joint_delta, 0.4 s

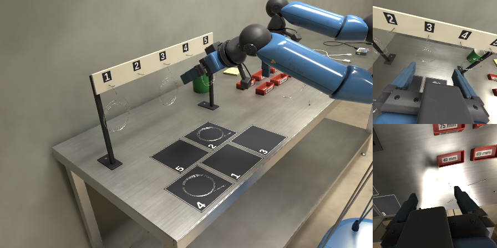R joints -22 22 86 0 -109 22, 529 -34 131, 0 0 -100, 0 -100 0, 94. L joints 24 -1 117 24 -63 -25, 573 346 232, 85 -2 -53, -2 -100 0, 94. Torso joints 795. Base. Camera 2 996 553, 61 -62 -49, -74 -67 -7

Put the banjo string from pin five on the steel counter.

R500501500500499500500 L490493504497512506460 B500500500
